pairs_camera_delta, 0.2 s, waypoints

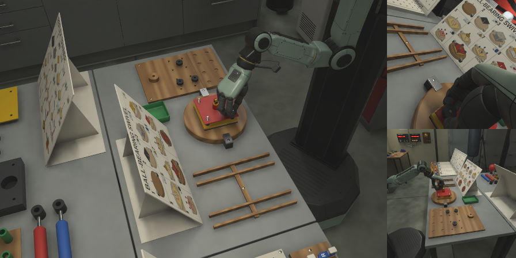R 142 -68 1388, 2 67 75, -74 52 -44, 18, tips 13 37 148, 31 74 149, 8 75 149, -13 49 73. Base. Camera 1071, -2 -66 -75

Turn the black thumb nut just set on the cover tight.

position x=+0 y=+0 z=+0 rotation rx=+0.7 ry=+10.1 rz=+11.7 grip=-17 thumb thumb_x=+11 thumb_y=+27 thumb_z=-9 index index_x=-3 index_y=-11 index_z=-4 middle middle_x=-1 middle_y=-13 middle_z=-5 ring ring_x=+0 ring_y=+1 ring_z=-3 | base forward=+0 left=+0 turn_left=+0.0
